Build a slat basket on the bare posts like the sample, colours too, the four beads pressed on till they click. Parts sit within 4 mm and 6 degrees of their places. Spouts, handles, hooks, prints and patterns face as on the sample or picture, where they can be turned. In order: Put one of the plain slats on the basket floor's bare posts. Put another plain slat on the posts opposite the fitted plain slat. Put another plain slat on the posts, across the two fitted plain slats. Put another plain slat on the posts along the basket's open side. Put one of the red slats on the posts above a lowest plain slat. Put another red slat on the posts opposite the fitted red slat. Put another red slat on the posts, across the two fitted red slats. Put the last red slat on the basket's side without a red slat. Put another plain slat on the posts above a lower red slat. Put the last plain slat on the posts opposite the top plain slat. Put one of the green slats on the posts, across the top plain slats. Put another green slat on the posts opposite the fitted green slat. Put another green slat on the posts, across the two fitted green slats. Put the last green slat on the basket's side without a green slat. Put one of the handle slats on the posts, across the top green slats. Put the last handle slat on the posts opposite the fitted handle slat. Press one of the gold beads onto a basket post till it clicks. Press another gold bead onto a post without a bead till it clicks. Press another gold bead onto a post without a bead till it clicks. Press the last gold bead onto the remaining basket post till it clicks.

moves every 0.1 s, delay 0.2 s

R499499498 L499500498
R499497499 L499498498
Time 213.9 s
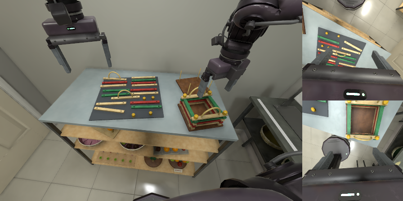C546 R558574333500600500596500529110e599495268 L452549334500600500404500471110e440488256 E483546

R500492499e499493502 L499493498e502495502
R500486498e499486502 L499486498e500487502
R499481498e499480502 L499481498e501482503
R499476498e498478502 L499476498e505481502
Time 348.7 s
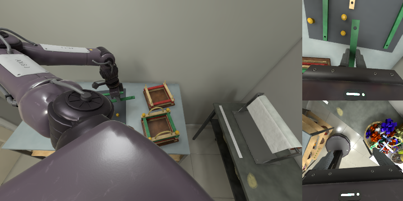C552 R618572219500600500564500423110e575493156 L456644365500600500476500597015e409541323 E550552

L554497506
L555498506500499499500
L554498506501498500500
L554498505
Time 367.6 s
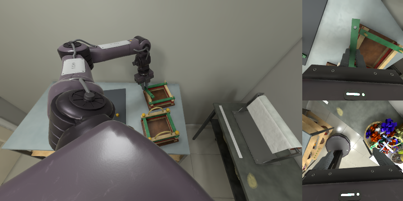C552 R618572218500600500564500423110e575494155 L496645391501600499585500553015e442561347 E550552

L553497510501514500500e556492510
L549497509500511500500e557491505
L543498508500507500500e554489500
L527503505e538494498
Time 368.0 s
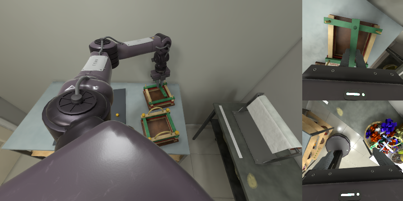C552 R618572218500600500564500423110e574494155 L519644395500600499594500533015e466558352 E550552

L511506502501501499500e519499499
L502504500
hold
hold
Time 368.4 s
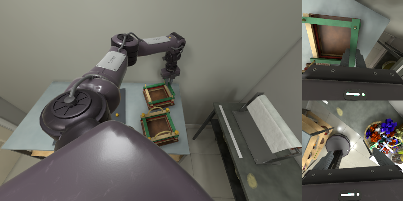C552 R617572218500600500564500423110e574494155 L529645398500600500596500528015e475556351 E550552

hold
L500503498500500501500
L500506498500501501500
L499507499e508500499
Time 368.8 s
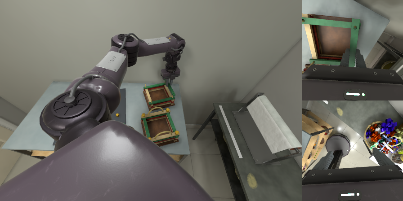C552 R618572218500600500564500423110e574494155 L530646398501600500596499529015e476556351 E550552

L498508499e507498499
L499513499e508504498
L499519498
L499516498
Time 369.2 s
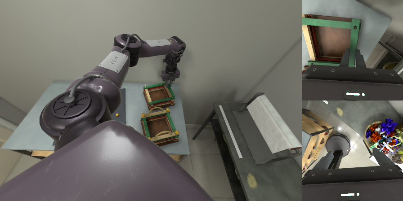C552 R618572218500600500564500423110e574493155 L530650398500600500596500528015e478557351 E550552

L500508499500500500510
hold
hold
hold
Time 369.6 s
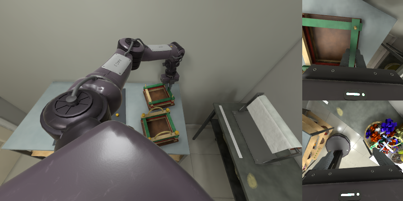C552 R618572218500600500564500423110e574494155 L530655398500600500596500528015e480559350 E550552

hold
hold
hold
hold
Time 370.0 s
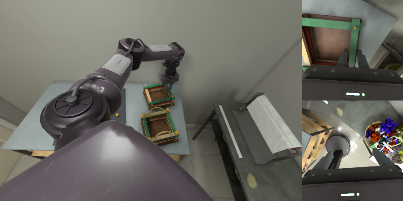C552 R618572218500600500564500423110e574494155 L530656398500600499596500528025e480559350 E550552

hold
hold
L498499499
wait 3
L499488498
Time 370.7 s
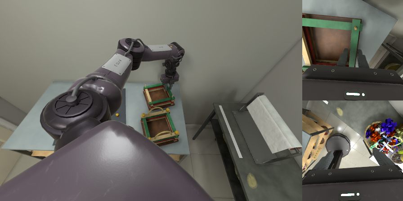C552 R618572218500600500564500423110e574494155 L529656398500600500596500528025e479559350 E550552

L496477496500498500500
L482472488501493500500
L467475478500487500500e452483504
L458483472500483500500
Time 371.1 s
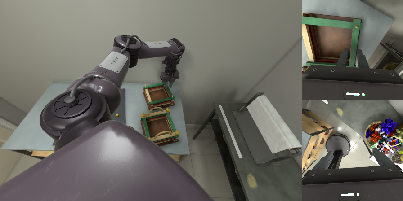C552 R617572218500600500564500423110e574494155 L526648396500600500595500532025e471555352 E550552

L455492469500482500500
L455498469499481500500
L457502469499481500500
L457503470500481500500
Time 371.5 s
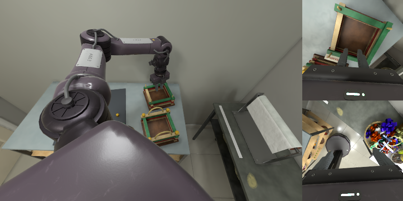C552 R618572218500600500564500423110e575494155 L508644383500600500582500557025e446552349 E550552

L456504469500481500500
L456505469499482500500
L456506469499482500500
L456506470500481500500
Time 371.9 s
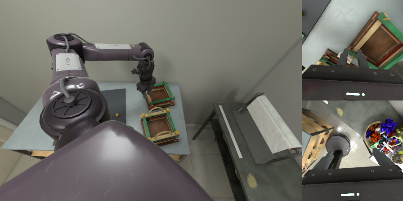C552 R618572218500600500564500423110e575494155 L488646370500600500562500578025e426552340 E550552

L456506470500481500500
L457507470499481500500e467495467
L457508469499481500500e470496464
L457508469500481500500e472493460
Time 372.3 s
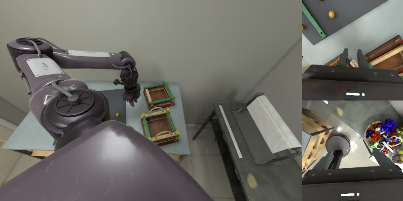C552 R618572219500600500564500423110e575493156 L469649357500600500537500593025e410549325 E550552

L456509470500482500500e477490461
L456510470500482500500e480490459
L457511470500482500500e483491458
L460514472500484500500e488491464
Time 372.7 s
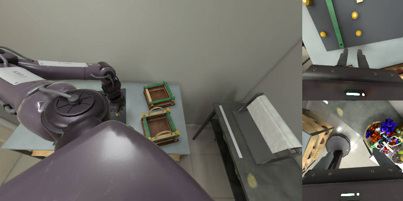C552 R618572219500600500564500423110e575493156 L449653344500600500508500600025e399544307 E550552

L465516475500488500500e492494470
L477517484500493500500
L490515493
L497508498
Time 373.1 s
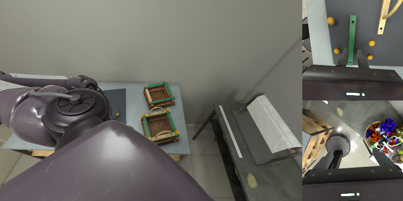C552 R618572219500600500564500423110e576493157 L435660334500600500489500599025e395542294 E550552

L499502499
hold
hold
L499509499
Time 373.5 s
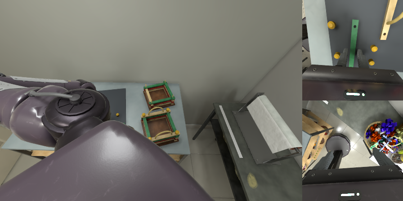C552 R618572219500600500564500423110e575493156 L434662333500600500489500599025e395542294 E550552

L500518500
L501518500
L500514500
L500508499
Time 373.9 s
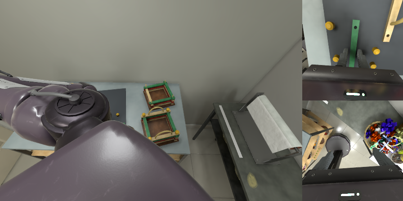C552 R618572219500600500564500423110e575493156 L434668333500600500489500599025e396545299 E550552

hold
hold
L499499499500500501474
hold
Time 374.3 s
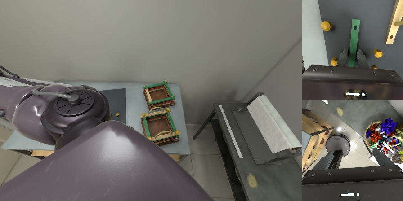C552 R618572219500600500564500423110e575493156 L434671333500600500489500599025e396545300 E550552

hold
L500499499
hold
hold
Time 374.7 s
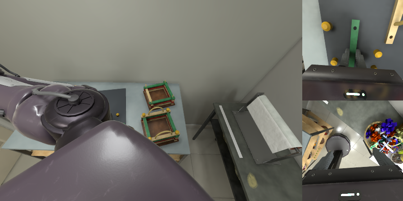C552 R618572219500600500564500423110e575493156 L434670333499600500489500599015e396545301 E550552

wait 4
L500500500
L501500500
hold
hold
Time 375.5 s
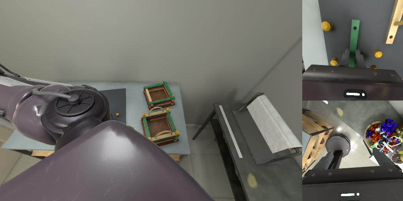C552 R618572219500600500564500423110e575493156 L434671334499600500489500599015e396545301 E550552

hold
L499490499
L500479499500501499500e495493483
L502467501500507500500e495488481
L505458503500513500500e498485485
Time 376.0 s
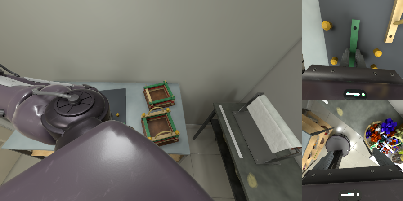C552 R618572219500600500564500423110e575493156 L434668334500600500490500599015e395544297 E550552

L510459508500517500500
L516464513500518500500
L522471519500519500500
L526478523500519500500
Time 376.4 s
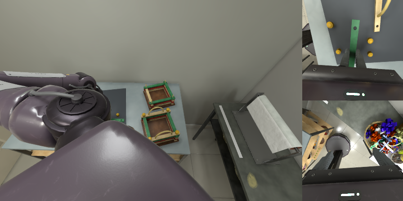C552 R618572219500600500564500423110e575493157 L438651337500600500510500600015e395538295 E550552

L529486526500519500500e510509534
L530493527500519500500e513512537
L531497527500519500500e516512538
L531499526500519500500
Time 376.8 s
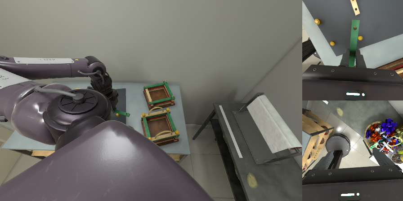C552 R618572219500600500564500423110e575494156 L450643348500600500538500592015e400541308 E550552

L531498527501519500500
L531499527501519500500
L531499527500518500500
L531499527500518500500
